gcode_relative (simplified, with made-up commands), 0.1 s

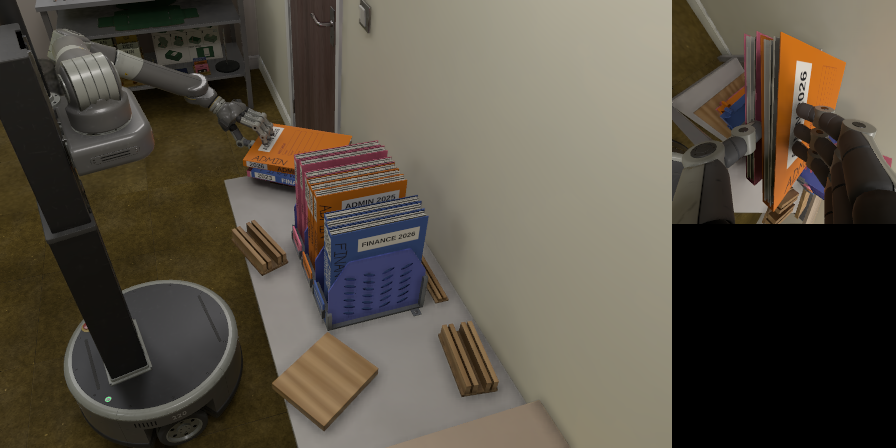R 556 201 90, 59 -55 -59, 43 -40 81, 39, tips 0 -38 176, 30 24 179, 0 24 178, -30 24 178. Base. Camera -17 -1356 1181, 36 65 -67, 88 -48 1

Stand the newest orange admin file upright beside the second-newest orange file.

G91 G1 X0.0 Y0.0 Z0.0 A0.0 B0.0 C0.0 S25.7
